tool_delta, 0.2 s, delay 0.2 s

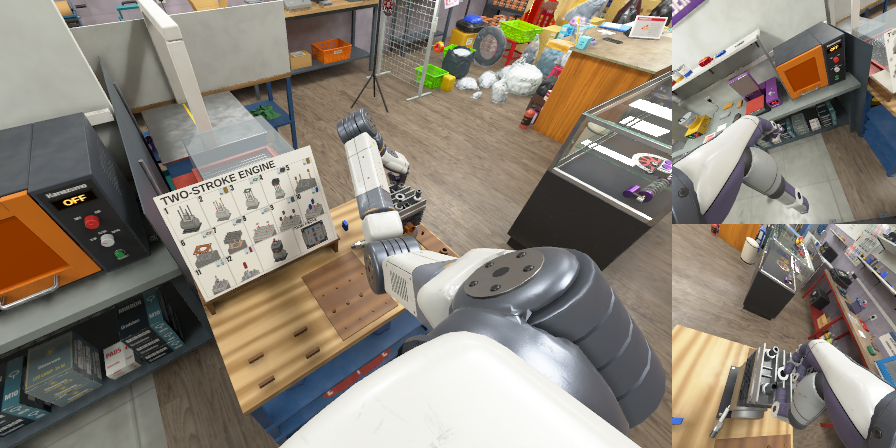R 147 544 657, 0 100 0, 98 0 21, 12, tips 17 28 107, 17 66 108, 7 44 74, -10 40 66, -21 39 59. L -575 301 -156, 12 98 12, 70 0 -71, 96, tips 15 12 123, 21 -106 124, 4 -106 125, -13 -107 122, -28 -104 102. Base. Head -44 47. Camera 815, 0 73 68, 100 0 0

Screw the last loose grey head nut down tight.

R494515500500500442499t500500500i500500500m500499499r500500500l500500500 L501500500 B500500500
